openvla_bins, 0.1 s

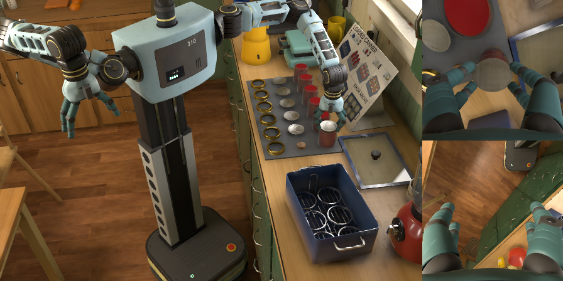R -311 -55 1138, 8 76 65, 78 -45 44, 112, tips 19 -66 131, 19 66 131, -19 66 131, -19 -66 131. L 445 -60 1662, 8 76 65, 95 13 -27, 51, tips 19 33 131, 19 -34 131, -19 -34 131, -19 34 131. Base. Camera 2081, -8 -76 -65

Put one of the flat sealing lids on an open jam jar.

128 128 128 128 128 128 255 128 128 128 128 128 128 128 128 128 128 128 128 128 128 128 128 128 128 82 128 128 128 128 128 128 128 128 128 128 128 128 128 128 128
